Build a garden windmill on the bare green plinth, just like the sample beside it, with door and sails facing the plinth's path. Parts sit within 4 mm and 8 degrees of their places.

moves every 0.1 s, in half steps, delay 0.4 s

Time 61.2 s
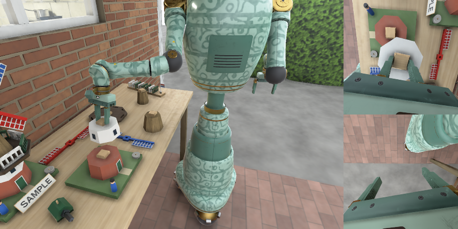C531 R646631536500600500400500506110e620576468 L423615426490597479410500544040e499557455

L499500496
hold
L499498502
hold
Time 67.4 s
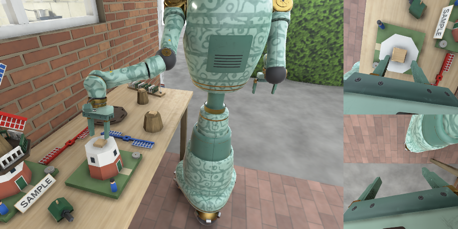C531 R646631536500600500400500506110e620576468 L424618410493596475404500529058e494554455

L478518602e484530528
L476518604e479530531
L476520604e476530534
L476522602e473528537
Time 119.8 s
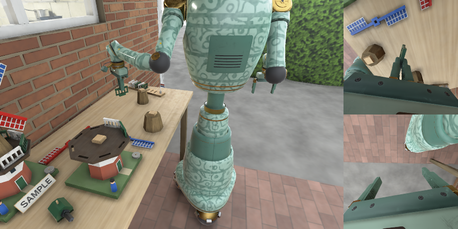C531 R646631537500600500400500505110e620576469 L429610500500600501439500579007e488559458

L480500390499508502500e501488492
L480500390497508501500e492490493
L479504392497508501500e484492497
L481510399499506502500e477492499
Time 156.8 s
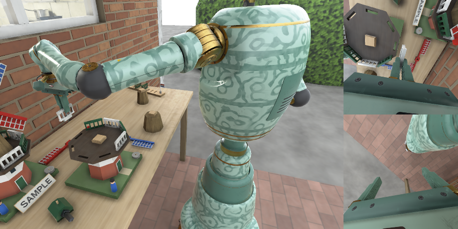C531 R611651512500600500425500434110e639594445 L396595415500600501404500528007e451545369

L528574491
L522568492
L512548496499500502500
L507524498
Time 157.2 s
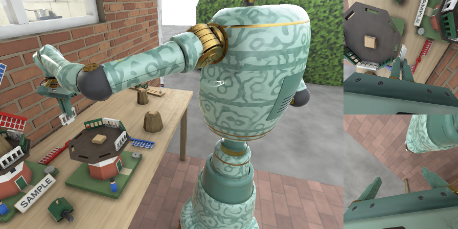C531 R611651512500600500425500434110e639594445 L398600414500600500404500528007e452545367

hold
L500498500
hold
hold
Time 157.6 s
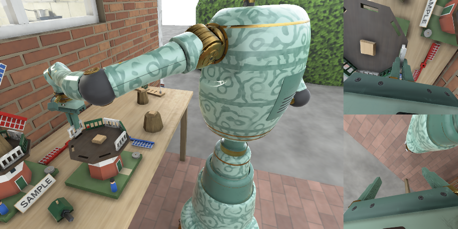C531 R611651512500600500425500434110e639594445 L402613413500600499404500528007e454547364

L500504500
L500508500
L500510500
L500508500
L500508500498500499500
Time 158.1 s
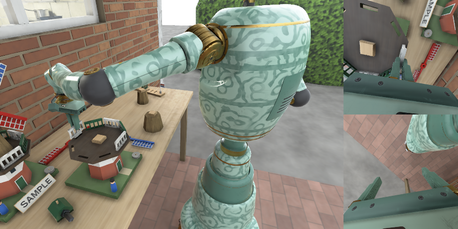C531 R611651512500600500425500434110e639594445 L402613413500600499404500528007e454547364

L501512498
L500512500
L500510500
hold
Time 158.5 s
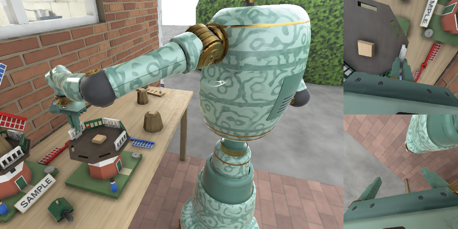C531 R611651512500600500425500434110e639594445 L402615413500600499404500528007e454548365

hold
hold
L500500500500500500500
hold
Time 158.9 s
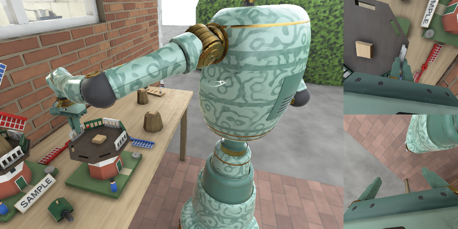C531 R611651512500600500425500434110e639594445 L402617413500600499404500528007e454549365

hold
hold
L500500500
hold
hold
hold
L500500500500500500519
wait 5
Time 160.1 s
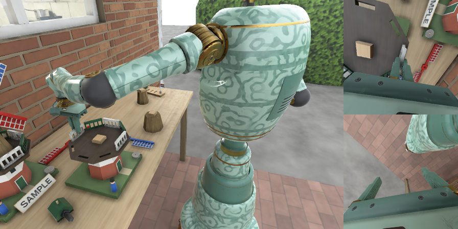C531 R611651512500600500425500434110e639594445 L402617413500600499404500528016e454549365

hold
Le504516501
Le508532503
Le511540504
Le512544508
Le513548513
Le515552518
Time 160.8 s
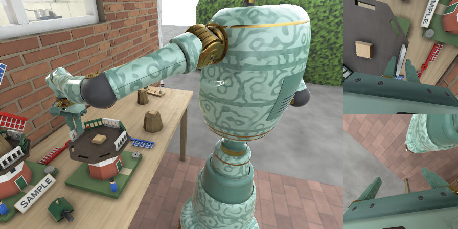C531 R611651512500600500425500434110e639594445 L402617413500600499404500528026e454551365

Le515556524
Le516556529
Le513544525
hold
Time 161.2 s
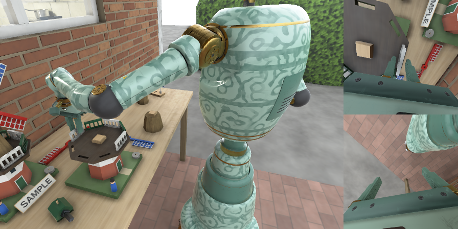C531 R611651512500600500425500434110e639594445 L402617413500600499404500528026e457560367

hold
L503490499
L503478499
L500464500
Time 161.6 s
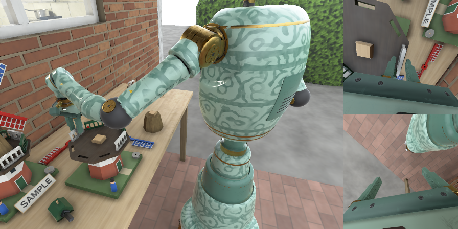C531 R611651512500600500425500434110e639594445 L402617413500600499404500528026e460571372

L500456500500500500505
L500460500
L500468500
L500480500
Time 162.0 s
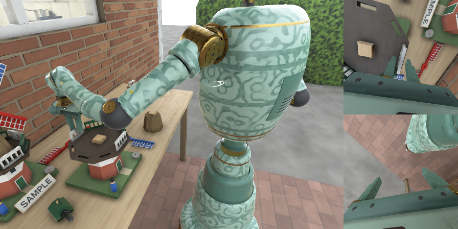C531 R611651512500600500425500434110e639594445 L402615413500600499404500528026e460570371

Le499502504
L502498501501500498497
L502500501
hold
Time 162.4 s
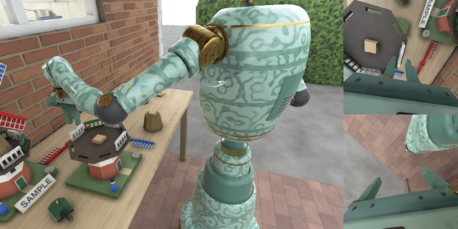C531 R611651512500600500425500434110e639594445 L402607413500600499404500528030e458565369

hold
hold
B501500499
B504499495
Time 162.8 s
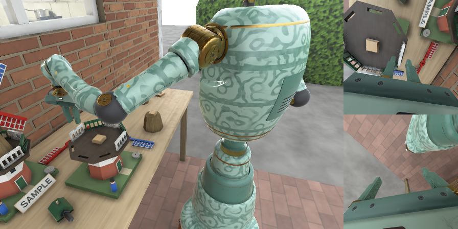C531 R611651512500600500425500434110e639594445 L402606413501600499404501528028e458565370

B507498489
B511497483
B515497477
B519496471
B523494466
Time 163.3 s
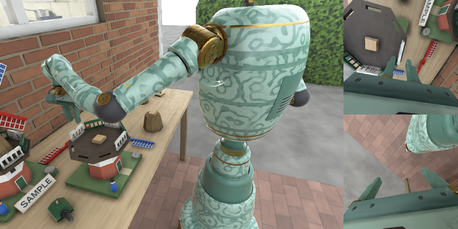C531 R611651513500600500425500434110e639594445 L402606416501600499404501529028e457565371

B526493461
B528493457
B530492454
B533491451
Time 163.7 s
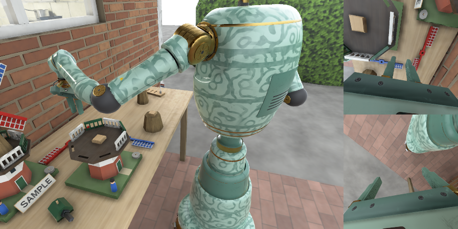C531 R614651516500600500420500440110e637594447 L397606435501600499407501536028e450565385

B535491448
B536491446
B537490445
B537490444
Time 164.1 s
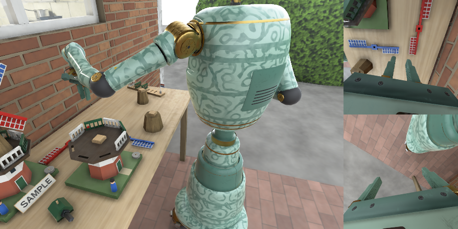C531 R619651522500600500412500452110e632594450 L394606471501600499412501548028e439565413

B537490443
B537490445
B537490445
B534491448
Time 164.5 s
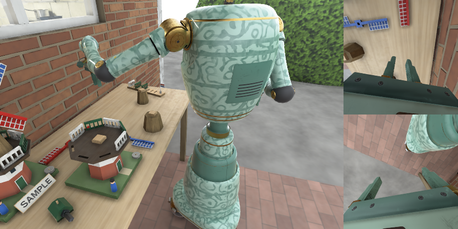C531 R626651528500600500406500467110e627594455 L395606515500600499421501562028e431565449

B533492450
B531492453
B528492458
B526493461
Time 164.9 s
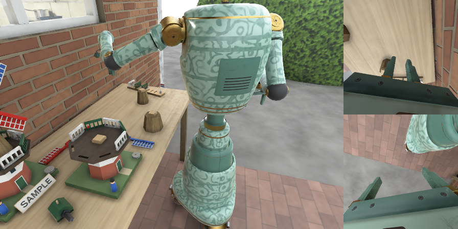C531 R634651533500600500401500483110e623594461 L405606559500600499433501574028e429565489

B523495466
B519496471
B515496476
B512497482
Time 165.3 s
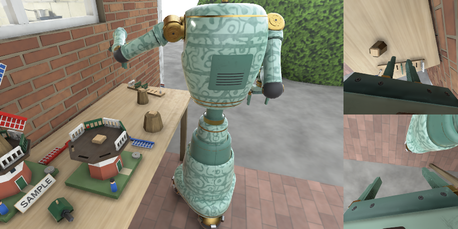C531 R642651536500600500400500497110e621594466 L418606593500600499444501583028e432565521

B508498489
B504499495
hold
hold
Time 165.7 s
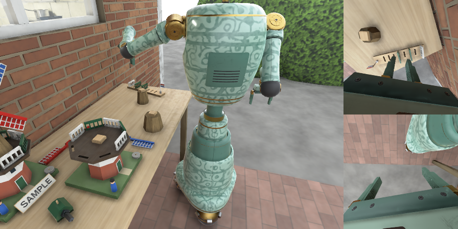C531 R646651537500600500400500505110e619594469 L428606613500600499451501587028e437565542

hold
hold
L506516502500494500500
L513536506500486500500
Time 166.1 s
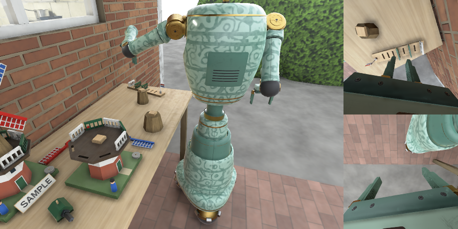C531 R647651538500600500400500506110e619594470 L430606616500600499452501588028e438565547

L521562511500478500500
L529580514500470500500
L533592515500466500500e539554509
L535594516502464501500e544554513
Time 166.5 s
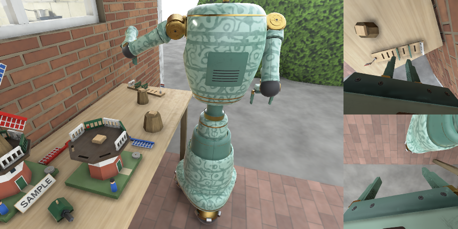C531 R647651538500600500400500506110e619594470 L431609616500600499449501586028e438566546

L535594516502466501500e544548513
L531586515502468501500e542540514
L525570513500474500500e533530513
L518546510500482500500
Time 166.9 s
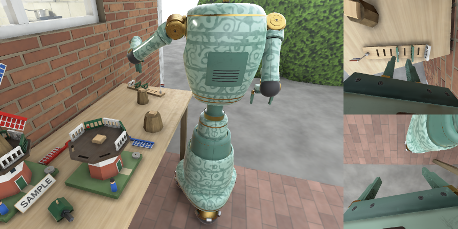C531 R647651538500600500400500506110e619594470 L437626619500600499431501572028e445575549

L507522504502490501500
hold
hold
hold
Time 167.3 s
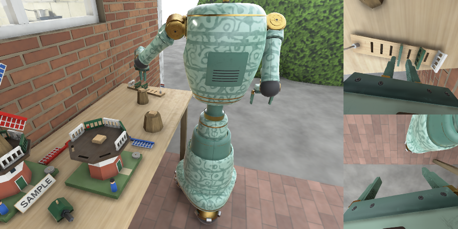C531 R647651538500600500400500506110e619594470 L443643622501600499417501556028e454583552

hold
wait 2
L504512501499500502500
L505524504
L503532503
